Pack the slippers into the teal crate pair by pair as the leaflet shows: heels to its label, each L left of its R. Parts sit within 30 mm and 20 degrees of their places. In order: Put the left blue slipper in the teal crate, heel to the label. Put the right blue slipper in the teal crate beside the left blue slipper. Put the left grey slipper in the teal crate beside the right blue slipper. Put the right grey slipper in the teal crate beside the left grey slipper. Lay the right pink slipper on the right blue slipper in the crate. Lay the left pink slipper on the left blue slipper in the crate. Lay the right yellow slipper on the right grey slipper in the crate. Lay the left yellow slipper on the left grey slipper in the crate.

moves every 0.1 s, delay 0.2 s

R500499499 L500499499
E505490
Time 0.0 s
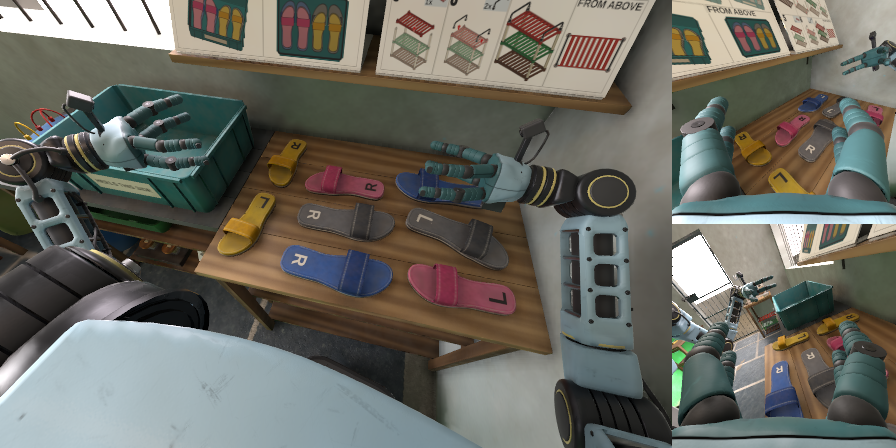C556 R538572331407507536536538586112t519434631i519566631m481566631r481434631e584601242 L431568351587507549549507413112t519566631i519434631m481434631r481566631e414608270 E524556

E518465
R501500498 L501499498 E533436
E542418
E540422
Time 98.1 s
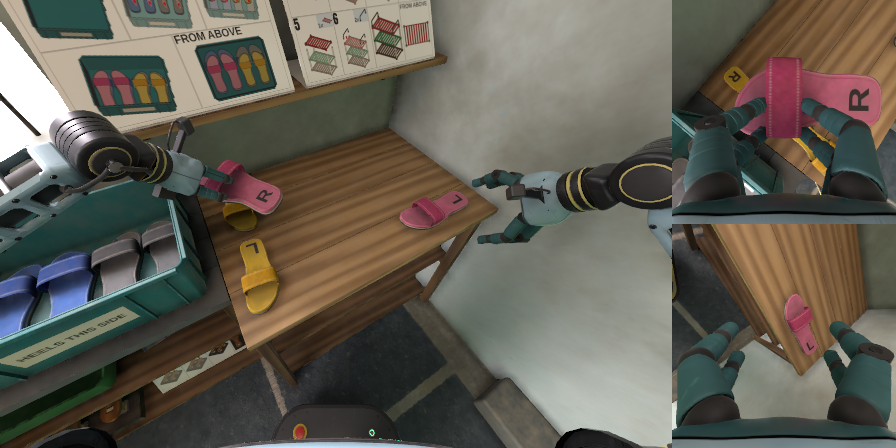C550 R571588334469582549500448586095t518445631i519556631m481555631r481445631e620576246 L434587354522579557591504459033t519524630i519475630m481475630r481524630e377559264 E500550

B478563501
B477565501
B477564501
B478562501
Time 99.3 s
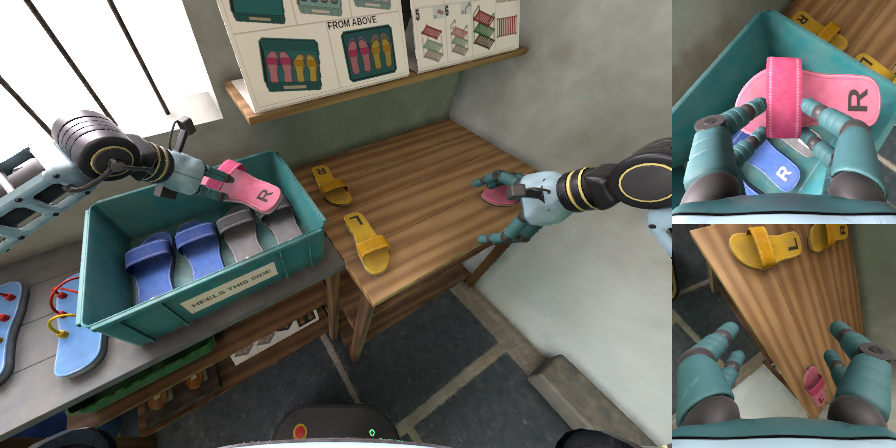C550 R572587335470582549500448586095t518445631i519556631m481555631r481445631e621576246 L435587354523579557591503459032t519524630i519476630m481475630r481524630e378559264 E500550

hold
hold
hold
hold
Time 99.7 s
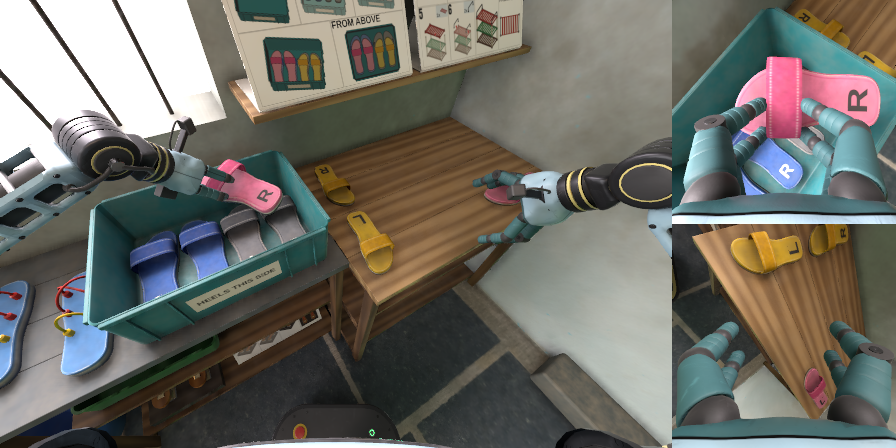C550 R572588335469582549500448586095t518445631i519556631m481555631r481445631e618576245 L434587354523579557591504459032t519524630i519476630m481475630r481524630e375559264 E500550

hold
hold
hold
L490506498500505502500
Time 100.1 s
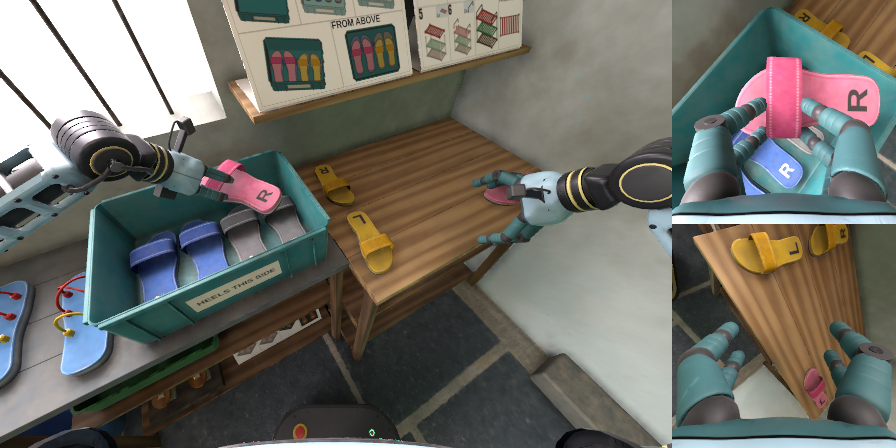C550 R572588335469582549500448586095t518445631i519556631m481555631r481445631e618576245 L434587354523579557591504459032t519524630i519476630m481476630r481524630e376559263 E500550

L479513496501510505500
L468522494501515508500
L463527492500518509500
L460531492500520510500
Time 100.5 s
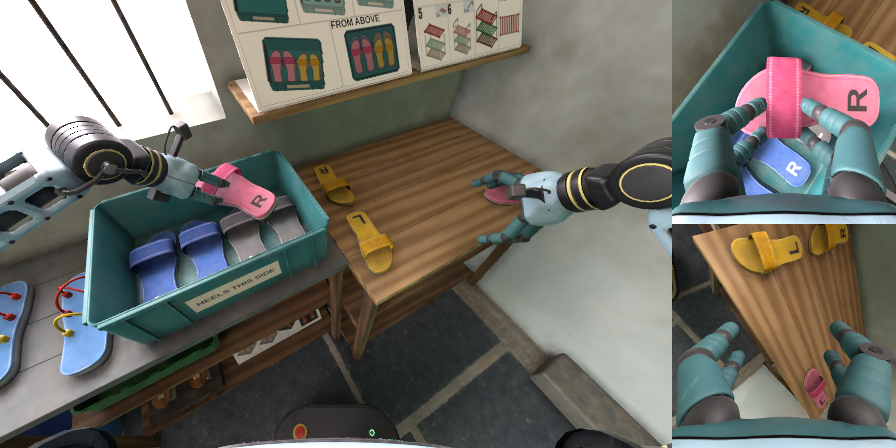C550 R572588335469582549500448586095t518445631i519556631m481555631r481445631e618576245 L430590353524579556588507452032t519524630i519476630m481476630r481524630e374559261 E500550

L460533492500521511500
L461534492500522511500
L463533491500521511500
L465531491499520510500
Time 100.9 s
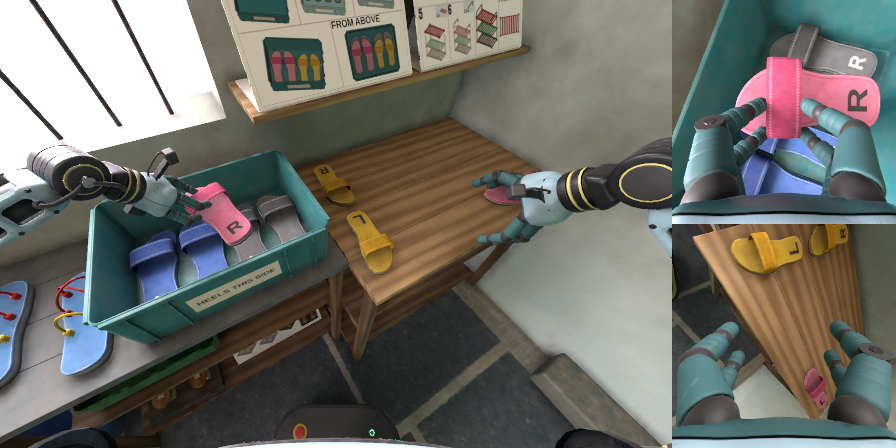C550 R572588335469582549500448586095t518445631i519556631m481555631r481445631e618576245 L417601351527583550572517433032t519524630i519476630m481476630r481524630e372556254 E500550

L469530492499518508500
L477528494498513505500
L485525496499508502500
L493521497499504501500
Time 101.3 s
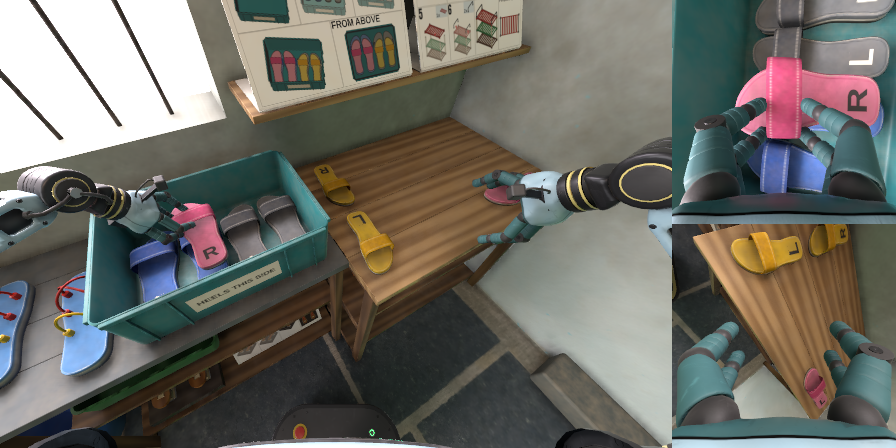C550 R572588335469582549500448586095t518445631i519556631m481555631r481445631e618576246 L405612349528586543552523418032t519524630i519476630m481476630r481524630e371556251 E500550

L497516497
L500510498
hold
L500500499
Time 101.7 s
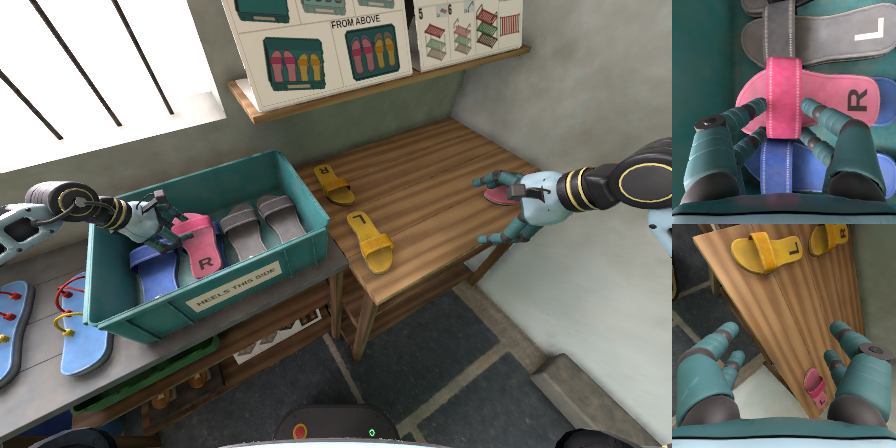C550 R572588335469582549500448586095t518445631i519556631m481555631r481445631e618576245 L402620348530587540547523415032t519524630i519476630m481476630r481524630e371558252 E500550

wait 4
L501499500
hold
hold
hold
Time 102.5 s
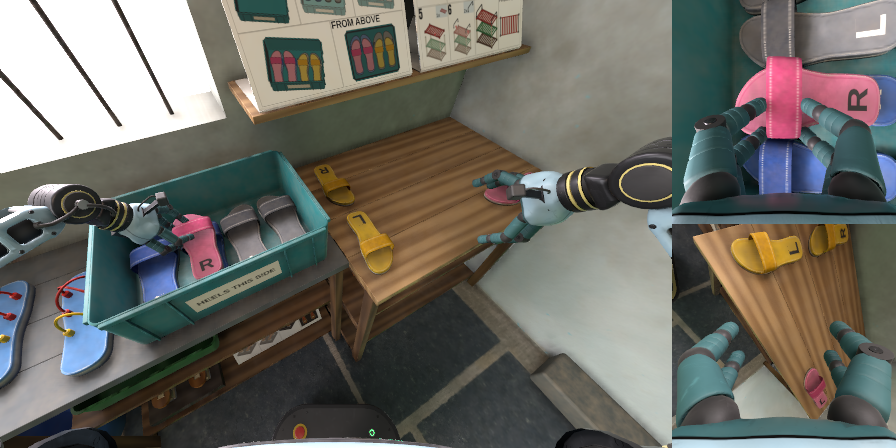C550 R572588335469582549500448586095t518445631i519556631m481555631r481445631e618576246 L402620348529587540548523415032t519524630i519476630m481476630r481524630e372558252 E500550

Lt500497499i500504499m500504499r500496499
L501499499t500501500i500499500m500499500r500501500
L501498499t500502500i500498500m500498500r500502500
Lt500504500i500496500m500496500r500504500
L500497499t500511500i500489500m500489500r500511500
L500496499t500526501i500477501m500477501r500523501
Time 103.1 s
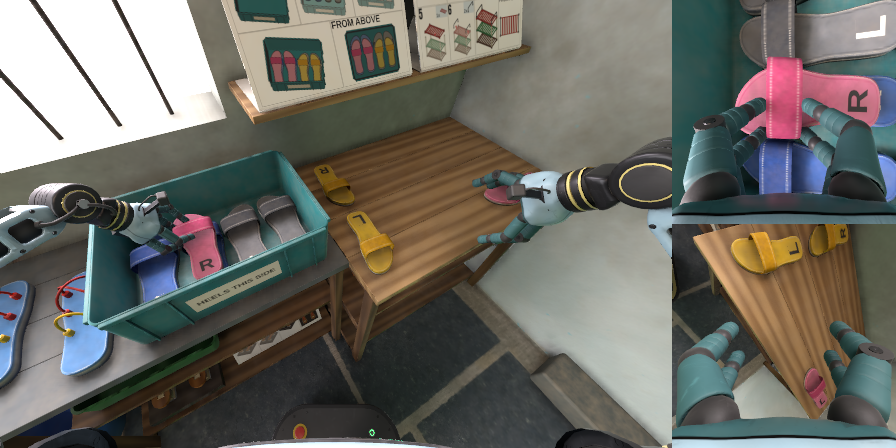C550 R572588335469582549500448586095t518445631i519556631m481555631r481445631e618576246 L402620348530587540548523415035t519525630i519475630m481474630r481525630e372558252 E500550

L499491497t500525501i500476501m500476501r500525501
L498484496t500517501
L498473494501500502500t500506500i500490500
L501464492501499505500
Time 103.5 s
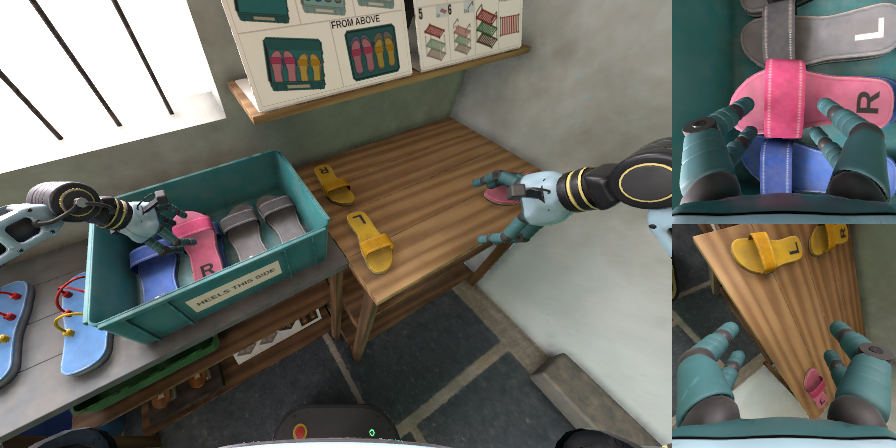C550 R572588335469582549500448586095t518445631i519556631m481555631r481445631e618576245 L402619348530587540548523415065t519542631i519461631m481461631r481539631e371558252 E500550

L509458491502498512500
L519456491502497518500
L528458491503495523500
L534462491504492526500
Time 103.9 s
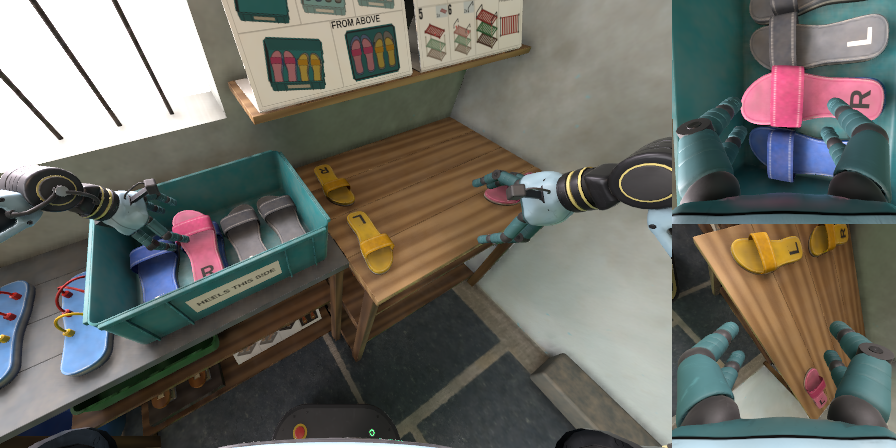C550 R572588335469582549500448586095t518445631i519556631m481555631r481445631e618576245 L402610346526587541547526416089t519553631i519448631m481448631r481552631e371553249 E500550

L536466490505490527500
L536470490507489525500
L531475490507490521500
L525481491506491516500
